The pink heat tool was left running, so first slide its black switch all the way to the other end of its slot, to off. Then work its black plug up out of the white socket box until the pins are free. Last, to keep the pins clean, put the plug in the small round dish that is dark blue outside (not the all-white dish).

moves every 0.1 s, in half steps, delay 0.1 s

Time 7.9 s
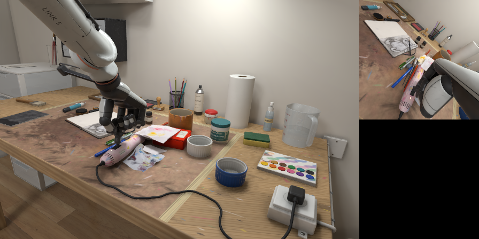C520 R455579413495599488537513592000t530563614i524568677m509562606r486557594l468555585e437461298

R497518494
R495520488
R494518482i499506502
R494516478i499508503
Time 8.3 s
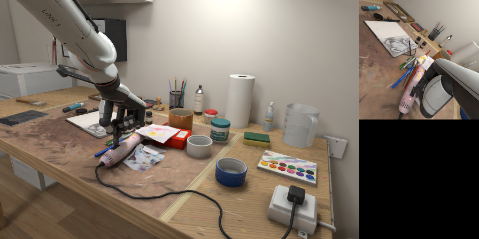C520 R455580413495599489537512592000t530562614i525562675m509562605r486557594l468555585e437461299

R494514478
R494514478i498511504
R494512478i498510503
R496500480496500500500i498509503
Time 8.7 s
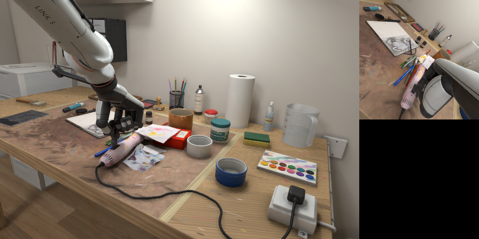C520 R454579410495599489537512592000t530562614i525567677m509562606r486557594l468555585e436459296

R496482482i499505502
R497464488i499504501
R497450494i500498499
R500454500i501495499
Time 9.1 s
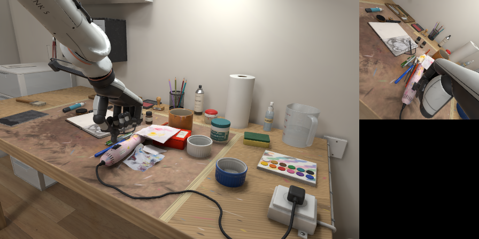C520 R453574407495599488537513592000t530563614i523574679m509562606r486557594l468555585e435457293

R502464504
R502480504i501496499
hold
Ri500499500
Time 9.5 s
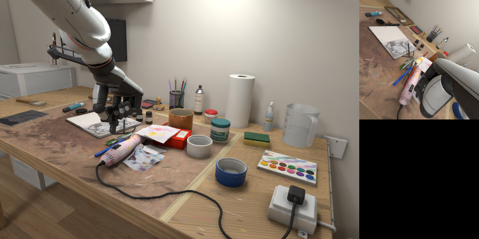C520 R453568408495599487537514592000t530563614i525568677m509562605r486557594l468555585e435455291

hold
Ri500501500
Rt500501511i499513504m500500506
Rt497491539i497539507m499502528
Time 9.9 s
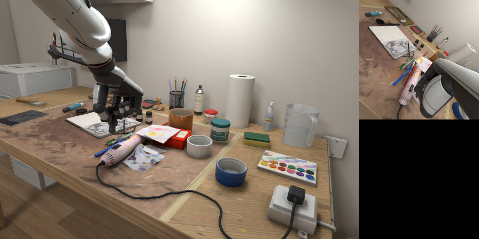C520 R453568408495599487537514592000t530562614i525566676m509562606r486557594l468555585e435455291

Rt494458560i504564504m498531558l501500500
Rt492426546i508564497m500577561
Rt495435520m501573539l501501500
Rt498466500i506519495m502552510
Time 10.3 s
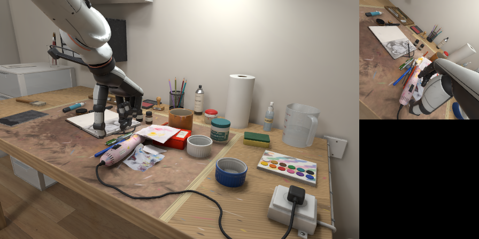C520 R453568408495599487537514592098t522506678i529637680m507615675r486557594l469555585e435455291

Rt500488497m501521500
hold
hold
hold
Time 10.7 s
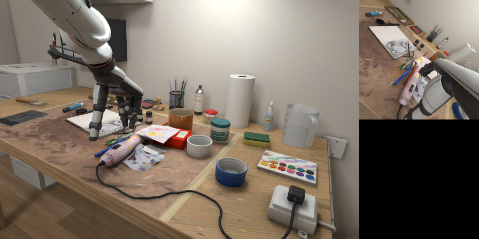C520 R453568408495599487537514592136t522485675i534648677m509649678r486557594l469556585e435455291

R504496496t500502501i500499501m500499500
R519490490500508500500t500513502i500490501m500494500
R541480482502518498500t500518502i500484501m500488500
R565470470502528498500m500488500
